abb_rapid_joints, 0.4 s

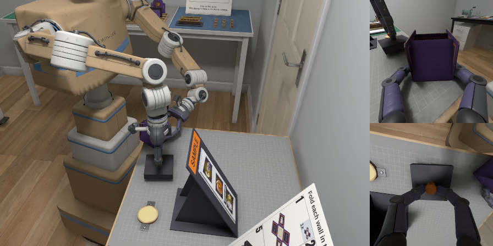R joints 111 27 -126 77 -66 21 27, 475 -310 57, 1 0 -100, -39 92 0, 19, tips 0 -19 146, 0 16 146. L joints 65 -11 -95 24 -35 59 122, 390 -144 20, -30 -92 -26, -95 31 0, 75, tips 0 48 146, 0 -43 147. Torso joints 445. Base. Camera 818 -936 727, -30 74 -59, 92 39 1
T_ROB_R: MoveAbsJ [110.6,27.3,-126.4,77.4,-65.7,21.5,26.7], vmax, fine, tool0;
T_ROB_R: g_MoveTo 18.6;
T_ROB_R: Set_thumb [0.0,-19.0,145.6];
T_ROB_R: Set_index [0.0,16.2,146.3];
T_ROB_L: MoveAbsJ [65.3,-11.3,-94.6,24.4,-34.6,59.1,121.7], vmax, fine, tool0;
T_ROB_L: g_MoveTo 74.8;
T_ROB_L: Set_thumb [0.0,48.4,146.1];
T_ROB_L: Set_index [0.0,-43.1,147.0];
Set_torso [444.6];
Set_base [0.0,0.0,0.0];

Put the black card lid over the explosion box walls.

T_ROB_R: MoveAbsJ [119.3,27.1,-121.0,84.3,-74.1,25.6,51.1], vmax, fine, tool0;
T_ROB_R: g_MoveTo 3.6;
T_ROB_R: Set_thumb [0.0,-10.5,142.7];
T_ROB_R: Set_index [0.0,4.2,142.1];
T_ROB_L: MoveAbsJ [65.4,-10.9,-93.9,25.2,-35.3,58.4,121.3], vmax, fine, tool0;
T_ROB_L: g_MoveTo 60.3;
T_ROB_L: Set_thumb [0.0,33.4,145.5];
T_ROB_L: Set_index [0.0,-22.5,144.2];
Set_torso [442.8];
Set_base [-0.1,0.0,0.0];
